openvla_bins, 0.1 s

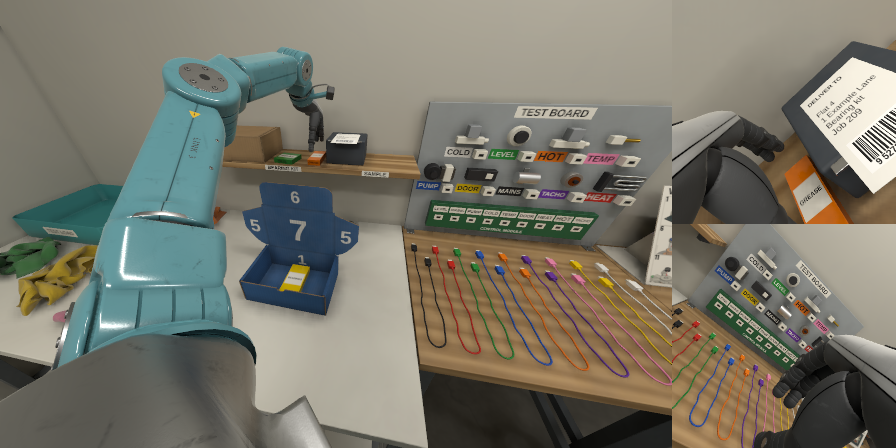R 430 172 198, 12 60 79, 34 -78 53, 36, tips 15 22 124, 21 72 125, 5 72 126. L -64 -257 707, 0 82 57, -16 56 -81, 96, tips 15 13 123, 21 -106 124, 4 -106 125. Base. Head 54 34. Camera 1342, 0 -83 -56

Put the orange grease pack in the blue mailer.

128 128 128 128 128 128 95 128 128 128 128 128 128 128 128 128 128 131 132 128 128 128 255 128 128 128 128 128 128 128 128 128 128 128 128 128 128
